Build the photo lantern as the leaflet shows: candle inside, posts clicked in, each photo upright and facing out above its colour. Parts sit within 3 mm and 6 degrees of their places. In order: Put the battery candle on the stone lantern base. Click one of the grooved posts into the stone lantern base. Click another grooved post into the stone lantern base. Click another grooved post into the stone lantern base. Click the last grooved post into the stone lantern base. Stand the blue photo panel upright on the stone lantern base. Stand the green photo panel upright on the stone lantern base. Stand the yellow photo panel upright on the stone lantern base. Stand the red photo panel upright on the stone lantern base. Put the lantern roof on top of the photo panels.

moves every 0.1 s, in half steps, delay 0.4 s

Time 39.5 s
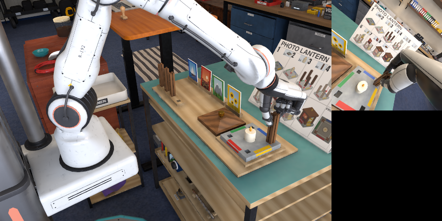C533 R580639443505600505587493549005t523547676i525583679m510564589r486561580l469559572e465519420

R497494501t501524492i502474490
R497496501t500508498i500491497
Rt500499500i501500500
Rt501499500i501501500
Rt501499500i501502500
R498494499t501499500i501502500
R498472499t500495500i500507500m500499502r500499502l500499502
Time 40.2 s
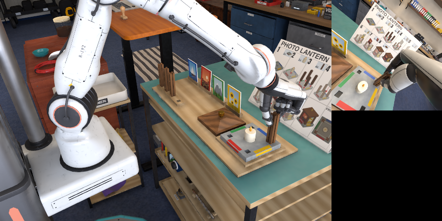C533 R580639443505600505587494550006t522546676i523584679m510564589r486561580l469559572e465519420

R495448502t499491500i498509500m500500503r500496504
R480432519t499494500i498507499m500497511r500498508l501497507
R461436541497502501500t499499500i498503499m499497511r500499506l501498505
R439460569497504501500m499497507r500500504
R421490589m500500503r500500503l500500502
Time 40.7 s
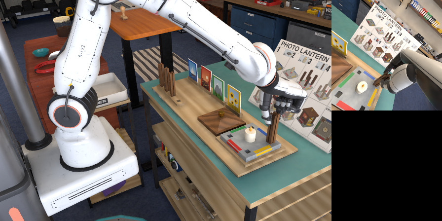C533 R580634444505600505587493550014t523541677i524590679m510564590r486560581l469558573e462517420

R412502598498502504500m500500503r500500503l500500502
R414502599498504504500r500500503l500500502
R422502591m500501503r500500503l501500502
R428502583501502503500r500500503l501500502
R430500578501502503500m500501502l501500503
